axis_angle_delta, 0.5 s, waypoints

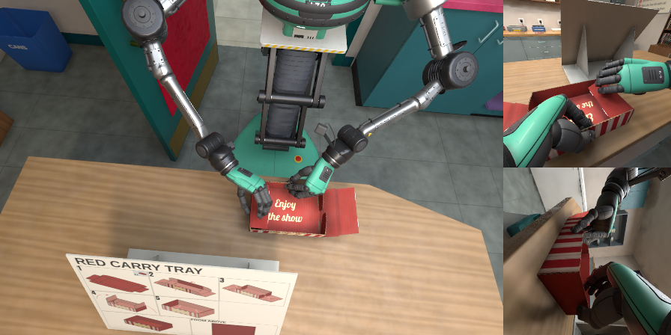R 587 -113 49, 74 16 -65, 4 96 28, 26, tips 15 26 125, 21 66 125, 4 68 125, -12 68 122, -28 70 109. L 497 -15 40, -4 -62 -78, -99 10 -3, 0, tips 15 -40 124, 21 -51 126, 4 -51 125, -12 -47 122, -27 -49 110. Base. Camera 777 -133 765, -41 0 -91, -8 100 4

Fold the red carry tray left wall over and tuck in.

right position: 0.1 0.3 -1.4; rotation: -0.97 0.12 0.22 12.8; gripper: 2.5; thumb: 0.0 0.0 0.0; index: -0.1 0.0 0.0; ring: 0.0 0.0 0.0; little: 0.0 0.0 0.0
left position: -0.1 0.0 -0.4; rotation: 0.82 0.37 -0.43 0.2; thumb: 0.0 -3.3 -1.8; index: -0.2 2.5 -1.3; middle: 0.0 0.1 -0.1; ring: 0.1 0.6 -0.3
base: 0.0 0.0 0.0
